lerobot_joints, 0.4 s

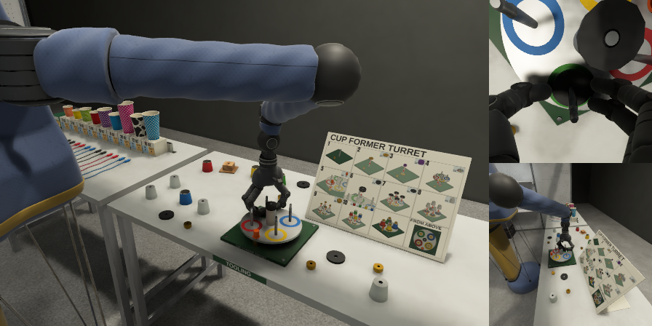R joints 88 55 -114 105 -67 -7 -8, 669 -392 50, -3 -1 -100, -84 54 3, 50, tips 0 -37 162, 15 36 162, -15 36 162. Torso joints 834. Base. Camera -248 -944 710, 75 53 -40, 57 -82 -2
{"j1.pos": 87.7, "j2.pos": 55.0, "j3.pos": -113.5, "j4.pos": 105.2, "j5.pos": -67.3, "j6.pos": -6.8, "j7.pos": -8.4, "grip.pos": 33, "thumb_x.pos": 0.0, "thumb_y.pos": -37.1, "thumb_z.pos": 161.9, "index_x.pos": 15.2, "index_y.pos": 35.8, "index_z.pos": 162.3, "middle_x.pos": -15.2, "middle_y.pos": 35.6, "middle_z.pos": 161.9, "t1.pos": 833.6, "forward.pos": 0.0, "left.pos": 0.0, "turn_left.pos": 0.0}

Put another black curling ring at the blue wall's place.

{"j1.pos": 89.0, "j2.pos": 55.6, "j3.pos": -112.8, "j4.pos": 106.2, "j5.pos": -69.0, "j6.pos": -5.9, "j7.pos": -7.9, "grip.pos": 34, "thumb_x.pos": 0.0, "thumb_y.pos": -37.8, "thumb_z.pos": 162.0, "index_x.pos": 15.2, "index_y.pos": 36.8, "index_z.pos": 164.3, "middle_x.pos": -15.2, "middle_y.pos": 36.6, "middle_z.pos": 163.2, "t1.pos": 833.8, "forward.pos": 0.0, "left.pos": 0.0, "turn_left.pos": 0.0}
